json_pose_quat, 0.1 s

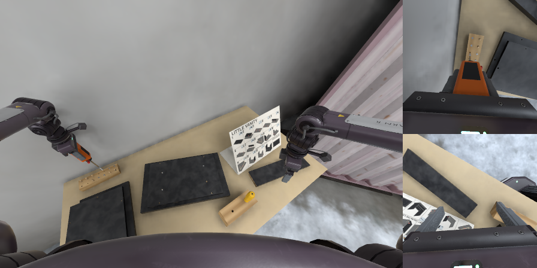R 403 -383 1004, -8 -16 -98, -90 44 0, 110. L 483 594 994, -2 2 -100, -80 -60 0, 42. Base. Head 0 50. Camera 134 1 1569, 64 0 -77, 0 -100 0
{"right": {"position": [0.403, -0.383, 1.004], "rotation": [0.076, 0.526, -0.846, 0.049], "gripper": 0.110}, "left": {"position": [0.483, 0.594, 0.994], "rotation": [0.006, -0.893, 0.450, 0.012], "gripper": 0.042}, "base": [0.000, 0.000, 0.000], "head": [-0.001, 0.871]}

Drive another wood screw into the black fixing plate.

{"right": {"position": [0.402, -0.383, 1.004], "rotation": [0.076, 0.526, -0.846, 0.048]}, "left": {"position": [0.483, 0.594, 0.995], "gripper": 0.032}}
